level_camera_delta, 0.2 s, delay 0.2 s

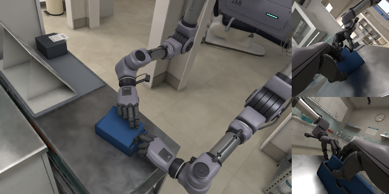R 49 613 507, 20 84 -50, -2 -50 -86, 39, tips 17 15 124, 22 69 125, 5 69 125, -11 40 64, -27 38 58. L 82 652 432, -60 68 43, 51 73 -45, 42, tips 15 -18 125, 23 -74 124, 5 -75 126, -11 -40 66, -27 -38 59. Base. Camera 697, 10 68 73, 99 -15 0

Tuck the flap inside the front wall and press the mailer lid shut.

R501506502495500503499t498501500i500499500m500500500r500500500l500500499 L506509502497491496483t500500500i498527493m500503499r500500500l500500499 B500500500
